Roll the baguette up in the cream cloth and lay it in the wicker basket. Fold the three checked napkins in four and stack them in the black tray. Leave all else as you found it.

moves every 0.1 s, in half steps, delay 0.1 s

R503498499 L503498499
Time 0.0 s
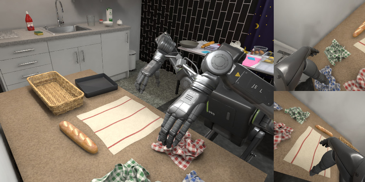C530 R520607446500600500422500438096t515488623i521606624m504606625r487607622l472604602e547571540 L533591350500600500578500562096t515512623i521394624m504394625r487393622l472396602e618576336

R502496501
R498494504497500501500
R492488507495502502500
R484482510492504503500
R477476515489504503500e503520517
R468470522485504503500e503530524
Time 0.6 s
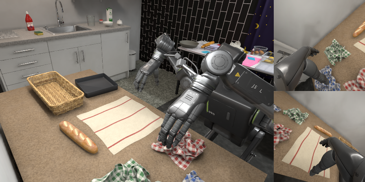C530 R518605447500600497421498439096t515488623i521606624m504606625r487607622l472604602e547573541 L533591350500600500578500562096t515512623i521394624m504394625r487393622l472396602e618576336

R461466527482506504500e501540528
R454464533479506505500e495548527
R450466537479506505500e493556528
R443466541477506506500e489562526
R440470543475504505500e485568521
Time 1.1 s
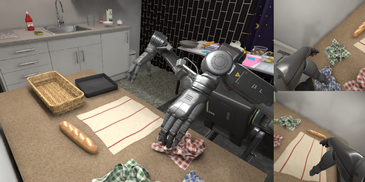C530 R507598453496598481419486444096t515488623i521606624m504606625r487607622l472604602e546584548 L533591350500600500578500562096t515512623i521394624m504394625r487393622l472396602e618576336

R435472543475504505500e478572516
R434478540476502503500e470576507
R432484532478502504500e464578500
R430492523479498505500e455576486
R429496511481496506500e449574476
